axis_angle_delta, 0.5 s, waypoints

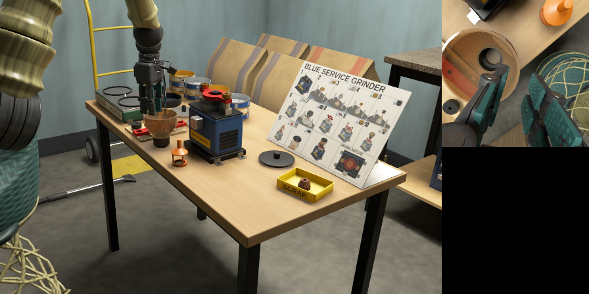R 583 30 154, -1 -1 -100, -92 -38 1, 28. Base. Camera -152 -1059 611, 63 66 -41, 73 -68 2

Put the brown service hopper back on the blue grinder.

position: 0.1 0.1 -4.4; rotation: 0.25 -0.51 -0.82 1.3
base: 0.0 0.0 0.0
